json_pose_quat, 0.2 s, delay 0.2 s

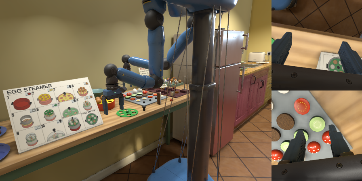R 473 151 128, 1 1 -100, 45 89 1, 47. L 121 515 106, 0 0 -100, 0 100 0, 94. Base. Camera -660 987 446, 75 -61 -25, -64 -77 -5
{"right": {"position": [0.473, 0.151, 0.128], "rotation": [0.002, 0.231, 0.973, 0.005], "gripper": 0.047}, "left": {"position": [0.121, 0.515, 0.106], "rotation": [0.000, 0.001, 1.000, 0.002], "gripper": 0.094}, "base": [0.000, 0.000, 0.000]}

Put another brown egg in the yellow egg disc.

{"right": {"position": [0.435, 0.054, 0.143], "rotation": [0.017, 0.155, 0.988, 0.020]}, "left": {"position": [0.121, 0.513, 0.107], "rotation": [0.000, 0.001, 1.000, 0.003]}}
